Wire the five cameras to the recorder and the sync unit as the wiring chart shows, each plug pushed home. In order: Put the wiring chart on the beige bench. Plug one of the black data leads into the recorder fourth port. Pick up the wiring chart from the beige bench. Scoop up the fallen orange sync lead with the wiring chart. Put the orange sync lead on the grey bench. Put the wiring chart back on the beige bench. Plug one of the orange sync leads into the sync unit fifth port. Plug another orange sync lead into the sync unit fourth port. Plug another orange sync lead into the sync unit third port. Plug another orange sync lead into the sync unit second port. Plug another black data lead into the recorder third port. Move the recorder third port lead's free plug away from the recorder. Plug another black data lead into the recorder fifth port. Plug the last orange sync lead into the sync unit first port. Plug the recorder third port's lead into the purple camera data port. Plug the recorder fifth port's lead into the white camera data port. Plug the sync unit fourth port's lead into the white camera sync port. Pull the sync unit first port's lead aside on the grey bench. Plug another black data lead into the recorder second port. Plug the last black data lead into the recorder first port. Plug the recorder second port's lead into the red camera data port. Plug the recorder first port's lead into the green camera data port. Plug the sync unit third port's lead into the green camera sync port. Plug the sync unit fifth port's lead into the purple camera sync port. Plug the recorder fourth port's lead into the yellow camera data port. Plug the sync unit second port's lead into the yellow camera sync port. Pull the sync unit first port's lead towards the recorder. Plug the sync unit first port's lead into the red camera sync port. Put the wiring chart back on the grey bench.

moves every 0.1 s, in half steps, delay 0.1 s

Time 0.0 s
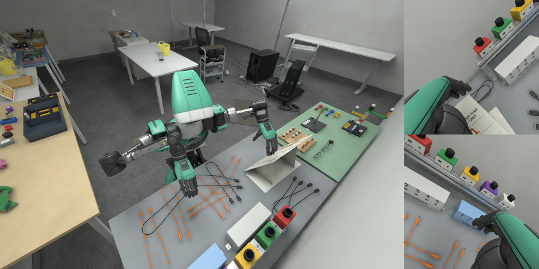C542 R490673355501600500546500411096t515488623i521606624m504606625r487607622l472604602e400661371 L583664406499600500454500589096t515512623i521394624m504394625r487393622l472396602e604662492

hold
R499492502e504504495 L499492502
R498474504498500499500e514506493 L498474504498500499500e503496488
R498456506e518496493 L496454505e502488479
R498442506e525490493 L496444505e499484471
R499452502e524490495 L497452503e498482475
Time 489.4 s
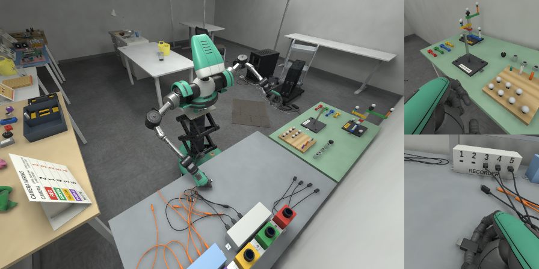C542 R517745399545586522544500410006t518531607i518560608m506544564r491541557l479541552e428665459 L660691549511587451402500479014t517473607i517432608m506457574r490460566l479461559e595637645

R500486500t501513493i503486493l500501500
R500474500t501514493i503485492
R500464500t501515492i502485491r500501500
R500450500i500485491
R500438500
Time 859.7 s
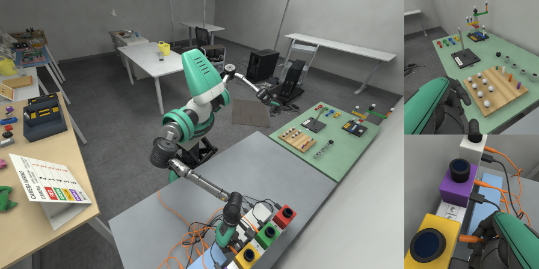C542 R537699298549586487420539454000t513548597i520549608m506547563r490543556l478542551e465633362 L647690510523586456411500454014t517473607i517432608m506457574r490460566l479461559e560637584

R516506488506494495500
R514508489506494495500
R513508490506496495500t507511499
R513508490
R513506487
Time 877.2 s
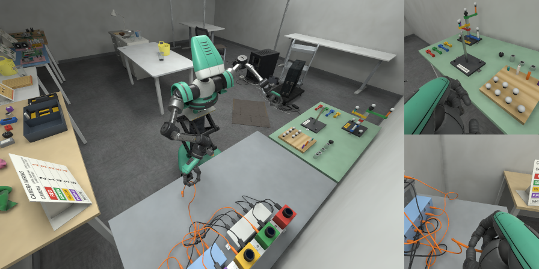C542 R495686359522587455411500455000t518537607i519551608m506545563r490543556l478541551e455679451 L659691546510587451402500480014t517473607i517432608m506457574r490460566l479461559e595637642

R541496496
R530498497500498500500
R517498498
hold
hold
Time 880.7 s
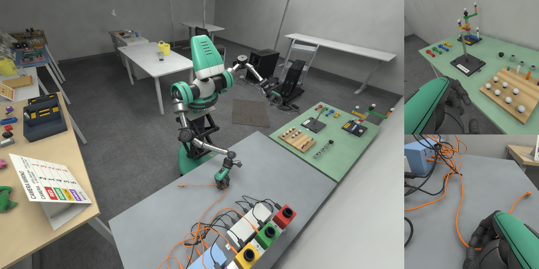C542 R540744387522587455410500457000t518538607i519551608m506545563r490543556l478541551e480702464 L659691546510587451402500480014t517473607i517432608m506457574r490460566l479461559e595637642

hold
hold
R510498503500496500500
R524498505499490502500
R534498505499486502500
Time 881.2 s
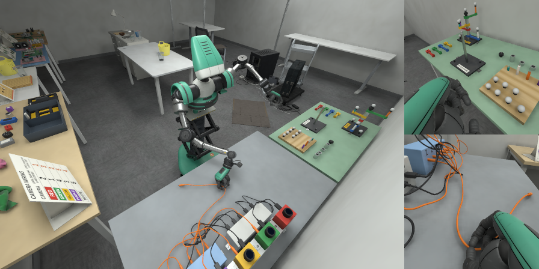C542 R541744387522587455410500456000t518538607i519551608m506545563r490543556l478541551e481702464 L659691546510587451402500480014t517473607i517432608m506457574r490460566l479461559e595637642

R535500506500486500500
R536500505500486500500
R536500505500486500500
R532500504500488500500
R525500504500490500500
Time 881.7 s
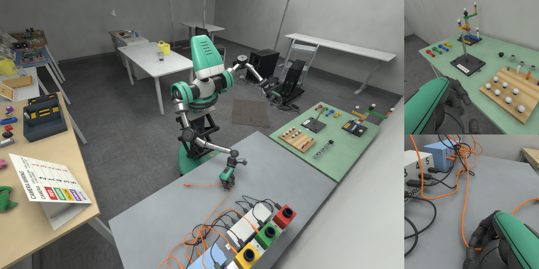C542 R550744388527587458416499445000t518538607i519551608m506545563r490543556l478541551e484701465 L659691546510587451402500480014t517473607i517432608m506457574r490460566l479461559e595637642

R518500503
hold
hold
hold
hold
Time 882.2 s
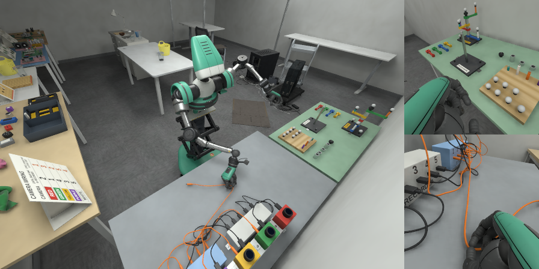C542 R553744389528587459418500443000t518538607i519551608m506545563r490543556l478541551e486701465 L659691546510587451402500480014t517473607i517432608m506457574r490460566l479461559e595637642

hold
hold
hold
R494500491500496500500
R488500479501494498500
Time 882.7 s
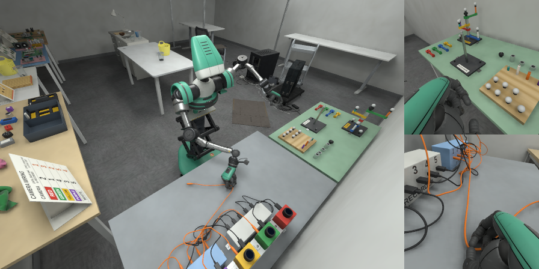C542 R553744389529587459418500442000t518538607i519551608m506545563r490543556l478541551e486701465 L659691546510587451402500480014t517473607i517432608m506457574r490460566l479461559e595637642

R487502470501492498500
R487502470501490498500
R488500473500490500500
R488500476500492500500
R494500485
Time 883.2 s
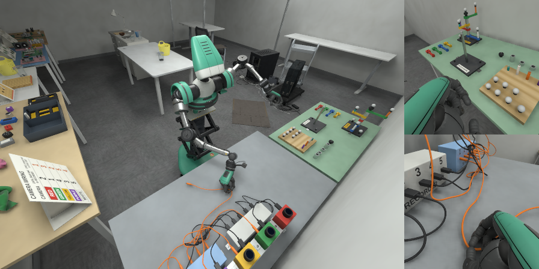C542 R550744382532587462423500436000t518538607i519551608m506545563r490543556l478541551e483700464 L659691546510587451402500480014t517473607i517432608m506457574r490460566l479461559e595637642

R496500495500498500500
hold
hold
hold
Rt500506497i501495497r500500501
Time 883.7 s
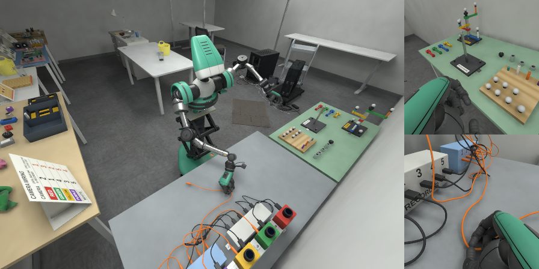C542 R550744381533587462424500435000t518538607i519551608m506545563r490543556l478541551e482700463 L659691546510587451402500480014t517473607i517432608m506457574r490460566l479461559e595637642

Rt499495502i499507501m500500502r500500503l500499501
Rt498481504i497523504m500499507r500498508l501498506
Rt497477505i496529504m500499510r500498506l501497506
Ri497523502m500499508l501499507
Rt497486500i498513500m500500505r500500502
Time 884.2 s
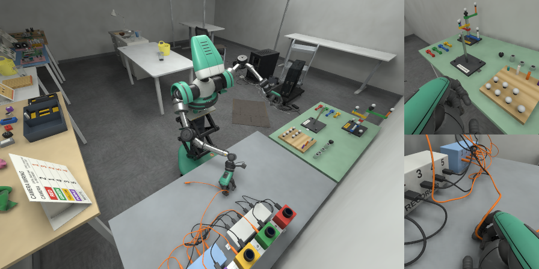C542 R550744381533587462424500435023t516521611i516574612m507544571r490541562l479539556e482700463 L659691546510587451402500480014t517473607i517432608m506457574r490460566l479461559e595637642

Rt498489499i499507500r500500502l500500502
Rt497490499i499505500r500500502l500500501
Rr500500502
hold
Rt499499501i500501501
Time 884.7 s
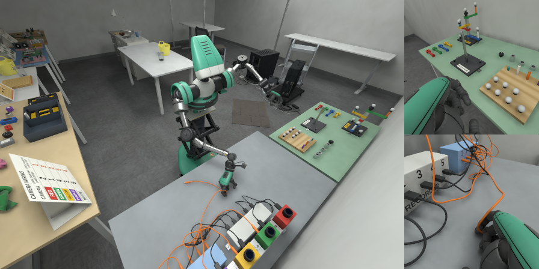C542 R550744381533587462424500435041t514508610i515584611m507544574r490541565l479539560e482700463 L659691547510587451402500480014t517473607i517432608m506457574r490460566l479461559e595637642

Rt500500501i500500501
R502504501t500501501
Rt500502501i500499501
R503506502t500502501
Rt500503501i500498501
Ri500498500
R502506501t500502500i500497500
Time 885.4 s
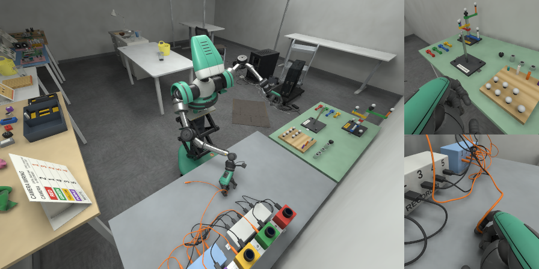C542 R550744381533586462424500435038t515511611i515583612m507544574r490541566l479539560e483700463 L659691547510587451402500480014t517473607i517432608m506457574r490460566l479461559e595637642

R503506502
Ri500498500
R502500501
R500490503
R500474503i500499500
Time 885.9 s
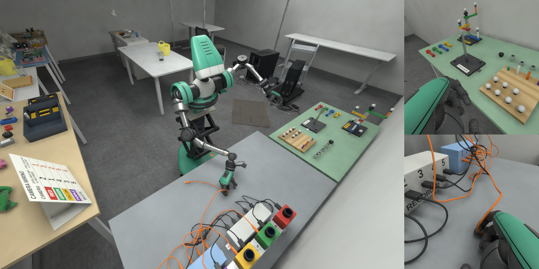C542 R550744382533587462424500435035t515513611i515581612m507544574r490541566l479539560e483700463 L659691546510587451402500480014t517473607i517432608m506457574r490460566l479461559e595637642

R498458503e488490489
R494446508i500501500e482488487
R489436514e475490486
R483428522
R480422527
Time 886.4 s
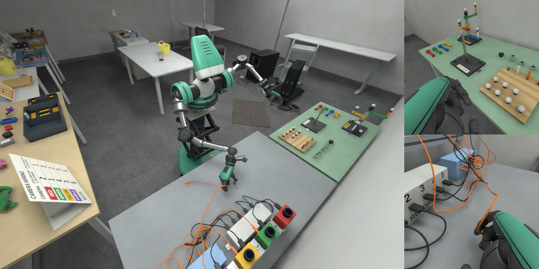C542 R549731384533586462424501435035t515513611i515581612m507544574r490541566l479539560e479698461 L659691546510587451402500480014t517473607i517432608m506457574r490460566l479461559e595637642

R478426529
R479436524
R487454518
R492476507
hold
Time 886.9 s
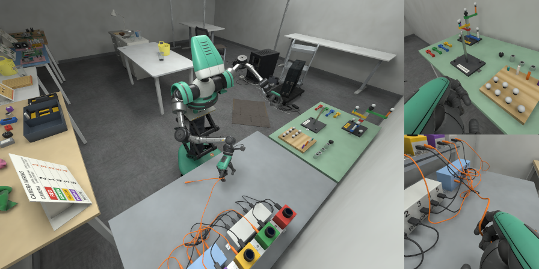C542 R545716390533586462424500435035t515512611i515581612m507544574r490541566l479539560e473697459 L659690546510587451402500480014t517473607i517432608m506457574r490460566l479461559e595637642

hold
hold
R501504498496500505500t500498503i500502503
R504510495493500510500t501494510i500508512
R505518494489500512500t500489513i500512513
R506520492488500513500t500484509i500516508
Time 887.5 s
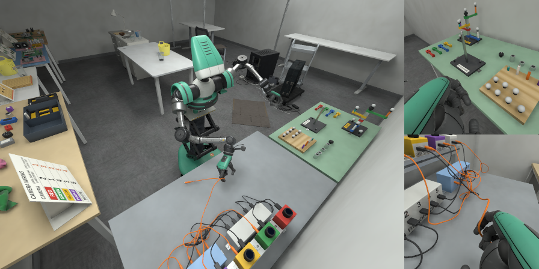C542 R545717389530587460424497435039t515510615i515585617m507544574r490541566l479539560e474697459 L659690546510587451402500480014t517473607i517432608m506457574r490460566l479461559e595637642

R506520492486500515500t500484503
R506520489486500515500t501490500i500508499
R504520491486500515500t501495500
R506522492486500515500t500497500
R506520492486500515500e516496502
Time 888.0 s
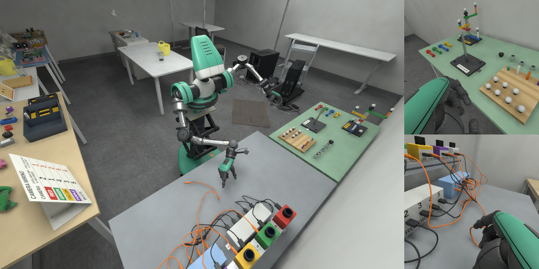C542 R546722386519585451425480437067t516491624i515603625m507544574r490541566l479539560e477697460 L659691546510587451402500480014t517473607i517432608m506457574r490460566l479461559e595637642

R506522492486500515500e519494502
R504520491486500515500
R504522491486500515500
R506522489486500515500
R507522490488500516500
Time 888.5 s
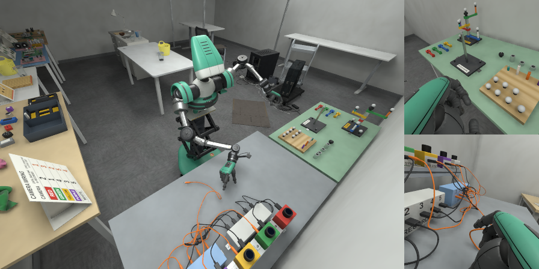C542 R546727384508580441429463440069t515489623i515603624m507544574r490541566l479539560e482696461 L659691546510587451402500480014t517473607i517432608m506457574r490460566l479461559e595637642

R504520491488500516500
R503518492488500513500
hold
hold
R500498500500500500500
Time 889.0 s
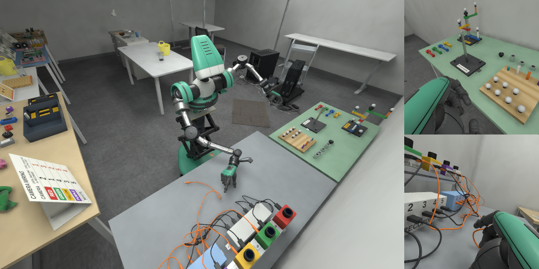C542 R547732381499575434434450444069t515489623i515603624m507544574r490541566l479539560e488697463 L659691546510587451402500480014t517473607i517432608m506457574r490460566l479461559e595637642

R500500500
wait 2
R498478503504496495500t500507501i500491501
R494456505509492492500t500512501i500485499
R486434512515486484500t500513501i500486496
R480430520520480480500i500488489
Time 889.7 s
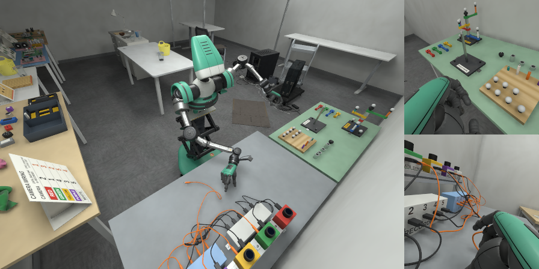C542 R547728382503576436434453441060t515494624i515594625m507544574r490541566l479539560e484696462 L659691546510587451402500480014t517473607i517432608m506457574r490460566l479461559e595637642

R473430530524476478500i501489484e408490476
R471436536527474478500t500501497i502490487
R471448538528474479500t500504493i502490493
R472458537530474480500t500509486i501490498
R474472531532474481500t500511484i500495500
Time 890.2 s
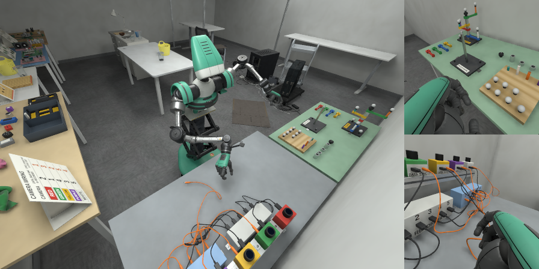C542 R542712390529584455441478422039t516505623i517575608m506544574r490541566l479539560e463695457 L659691546510587451402500480014t517473607i517432608m506457574r490460566l479461559e595637642

R479480524530476483500t500511487i500495500
R486488515518484489500t501510494i500497500
Rt501510498
Rt500503500
Rt500500499i501497499m500500499r500500499l500500499
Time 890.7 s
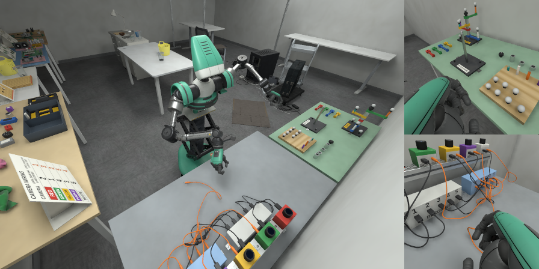C542 R539707396544586476453499412018t516522607i517567608m507544574r490541566l479539560e453694457 L659690546510587451402500480014t517473607i517432608m506457574r490460566l479461559e595637642

Rt500499500i500499500m499500500r500500501l501500500
R500500500t501504500
R504498498499496502500m500500501r500500501
R511492496493492502500t501502500
R520486493488486503500t500502499i500497499m500500499r500500499l500500499e500488493
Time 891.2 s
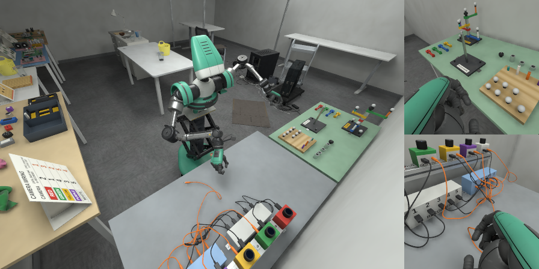C542 R539707396544587476454499411014t517526607i517566608m506544574r490540566l479539560e453694457 L659691546510587451402500480014t517473607i517432608m506457574r490460566l479461559e595637642

R530480490481478506500t500501500i500501500m499500500r500499500l499500500e500482490
R537474488476472509500i500501500m500500501e501480488
R545468486470466513500t500501500m500500501e503480490
R553462490465460514500l501500500e504478488
R559458492457456518500r500501500l501500500e502474487
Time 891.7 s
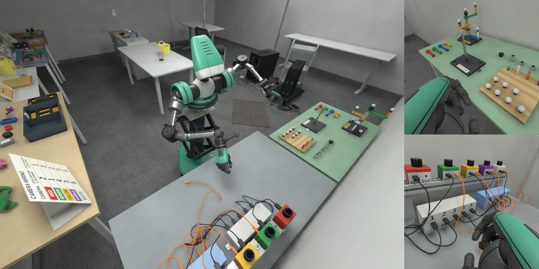C542 R547702393544585470473481406012t517527607i518566607m506543575r490540566l478539560e453690455 L659691546510587451402500480014t517473607i517432608m506457574r490460566l479461559e595637642

R564456495452450521500e502470487
R567454498445446526500e502466487
R568452506440442530500e500464487
R568456513434440535500e500462487
R566462522430438540500e497458488
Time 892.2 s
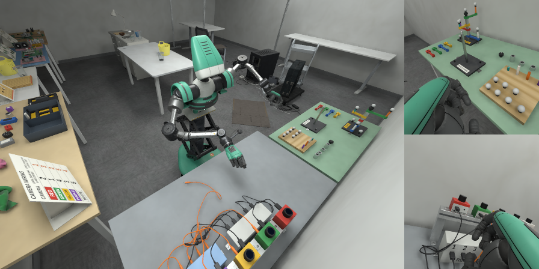C542 R563691391542578454520442421012t517528606i518566607m506543575r490540566l479539560e454682452 L659691546510587451402500480014t517473607i517432608m506457574r490460566l479461559e595637642

R561470528425436544500e496456489
R555480536420434547500e493456490
R544492541416432549500e492454491
R532508547416430552500e488454493
R519522552416428552500e489450494
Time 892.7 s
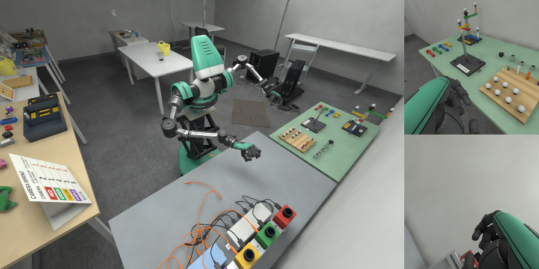C542 R578684398547557432573432493012t517528606i518566607m506543575r490540566l479539560e454671449 L659691546510587451402500480014t517473607i517432608m506457574r490460566l479461559e595637642

R506538559423426550500
R494550571432422547500
R483560582448420546500
R470566597464420545500e498456499
R459570612480420547500
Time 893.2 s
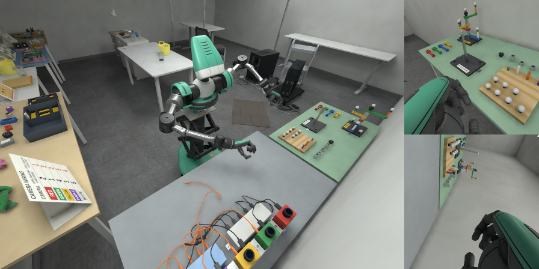C542 R580692414570538440569485571012t517528606i518566607m506543575r490540566l479539560e451661448 L659691546510587451402500480014t517473607i517432608m506457574r490460566l479461559e595637642

R443572622496424552500
R426570625508430559500
R410564620515438564500e514470501
R396556609517448570500e517474500
R385544594514456578500e523476500
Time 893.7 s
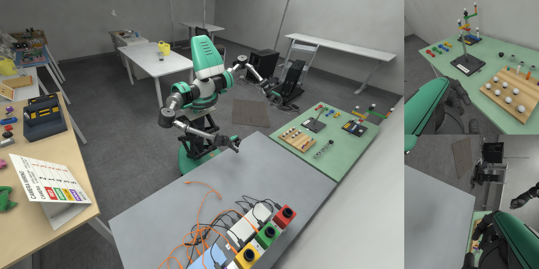C542 R565711445571568485514507599012t517528606i518566608m506543575r490540566l479539560e452651448 L659691546510587451402500480014t517473607i517432608m506457574r490460566l479461559e595637642

R379532574510462580500e523478500
R378518553503468580500e524476501
R379508534497472578500e522480501
R386496519492478574500
R396488509488482569500
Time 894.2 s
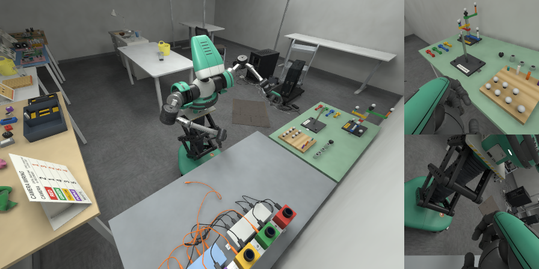C542 R534719462517598504481500598012t517528606i518566608m506543575r490540566l479539560e456646448 L659690546510587451402500480014t517473607i517432608m506457574r490460566l479461559e595637642

R408480499486484562500e516484502
R420476493485486554500
R434474488484490548500
R448474489484492541500
R460478490486494532500
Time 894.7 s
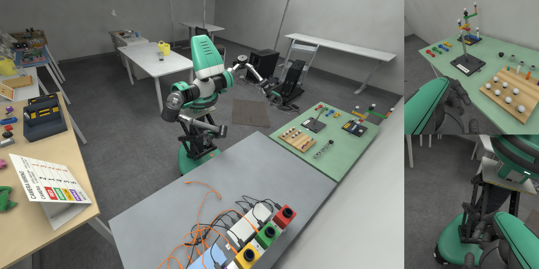C542 R510715461469595492469498595012t517528606i518566607m506543575r490540566l479539560e459641449 L659691546510587451402500480014t517473607i517432608m506457574r490460566l479461559e595637642

R470484493490494523500e504498501
R481488496492496514500
R491494498497498508500
hold
hold
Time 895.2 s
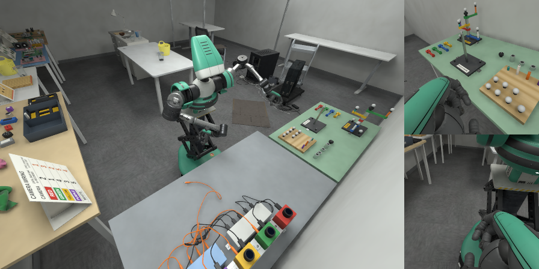C542 R502711459453587483465500594012t517528606i518566607m506543575r490540566l479539560e461640449 L659691546510587451402500480014t517473607i517432608m506457574r490460566l479461559e595637642

hold
B502500499
B506498496
B512496492
B518493489
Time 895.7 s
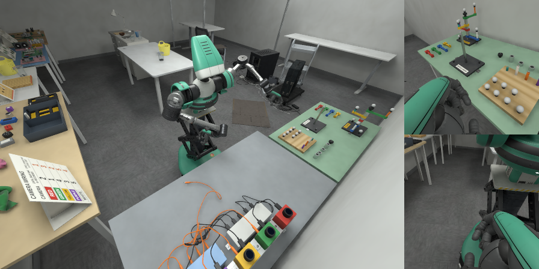C542 R502710458453587483466500594012t517528606i518566607m506543575r490540566l479539560e461640449 L659690544510586451402500480014t517473607i517432608m506457574r490460566l479461559e596637641

B524491485
B530489482
B535488479
B538486477
B541485475
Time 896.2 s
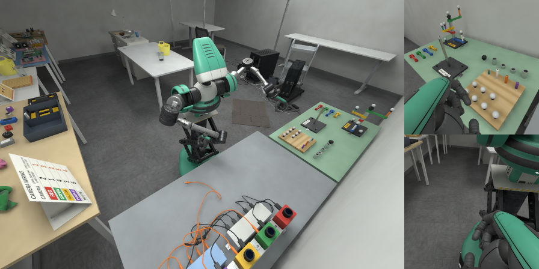C542 R500711443452587486472500596012t517528606i518566607m506543575r490540566l479539560e458640438 L662690521507587450401500486014t517473607i517432608m506457574r490460566l479461559e603637623

B543484473
B544484473
B544484473
B544484473
B542484474
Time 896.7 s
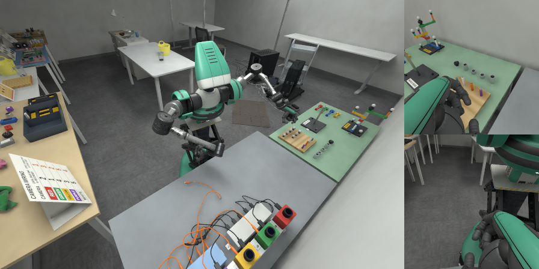C542 R495711422451587490481500598012t517528606i518566607m506543575r490540566l479539560e453640420 L663691483503587450400500495014t517473607i517432608m506457574r490460566l479461559e614637591

B539485476
B536487478
B531489481
B526491484
B520493488
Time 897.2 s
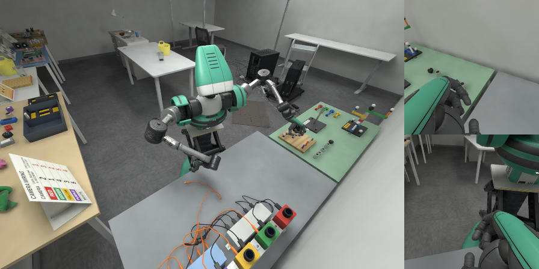C542 R489711403450587494488500599012t517528606i518566607m506543575r490540566l479539560e447640405 L662691452499587450400500503014t517473607i517432608m506457574r490460566l479461559e621637562

B514495491
B507498495
hold
hold
hold
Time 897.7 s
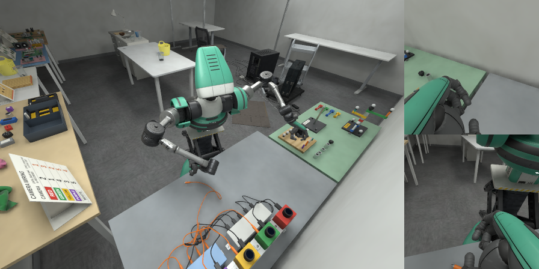C542 R487711399450587495490500600012t517528606i518566607m506543575r490540566l479539560e444640400 L661691444498587450400500505014t517473607i517432608m506457574r490460566l479461559e623637553

hold
hold
hold
hold
R499502502
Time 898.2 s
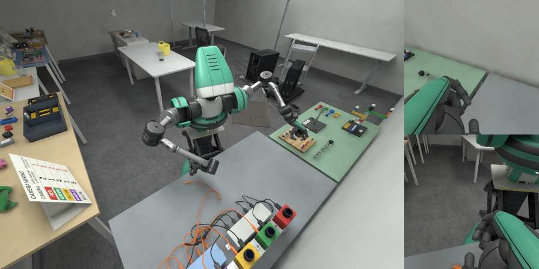C542 R487711399450587495490500600012t517528606i518566607m506543575r490540566l479539560e445640400 L661691444498587450400500505014t517473607i517432608m506457574r490460566l479461559e623637553

R500524500
R500550500
R500574500
R502584501
R500582500
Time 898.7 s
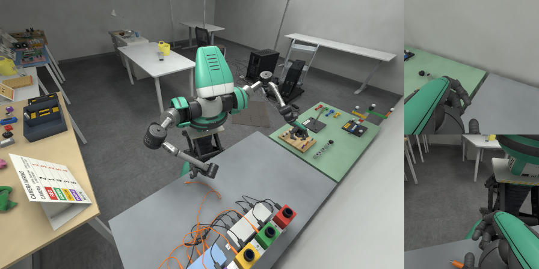C542 R487722399450586496490500600012t517528606i518566608m506543575r490540566l479539560e446644399 L661691444498587450400500505014t517473607i517432608m506457574r490460566l479461559e623637553

R500572500
R499558502
R499546502
R500526500
R500510500
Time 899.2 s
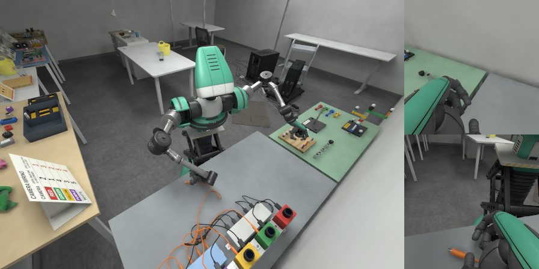C542 R487737399450586496491500600012t517528606i518566608m506543575r490540566l479539560e451652397 L661691444498587450400500505014t517473607i517432608m506457574r490460566l479461559e623637553

hold
hold
hold
R498500499
R494504498
R493506497500502500500
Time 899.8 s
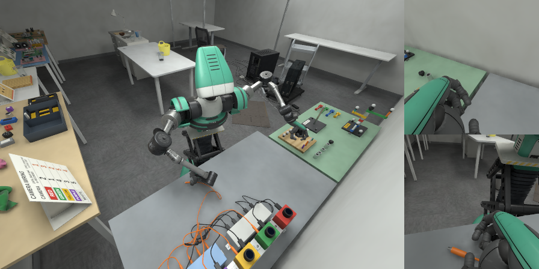C542 R487738399450587495490500600012t517528606i518566607m506543575r490540566l479539560e451653397 L661691444498587450400500505014t517473607i517432608m506457574r490460566l479461559e623637553

R491508496
R491506496
R491508496
R491506496498502499500
R491508496
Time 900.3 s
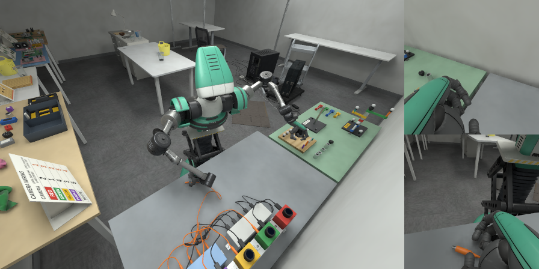C542 R485740398450587496491500600012t517528606i518566608m506543575r490540566l479539560e450654397 L661691444498587450400500505014t517473607i517432608m506457574r490460566l479461559e623637553

R491508494500502500500
R493510495e493510501
R494510498e493514501
R496510498e493514501
R496510498
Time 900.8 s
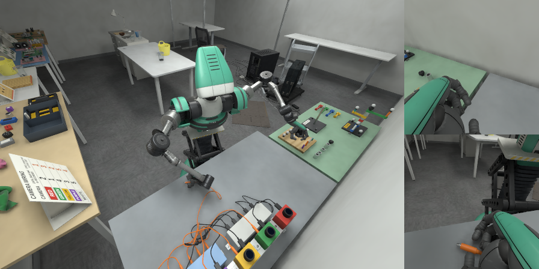C542 R483742397450587496493500600012t517528606i518566607m506543575r490540566l479539560e448656397 L661691444498587450400500505014t517473607i517432608m506457574r490460566l479461559e623637553

R498512499
R500512500
R502512501
R500510500
R499512502
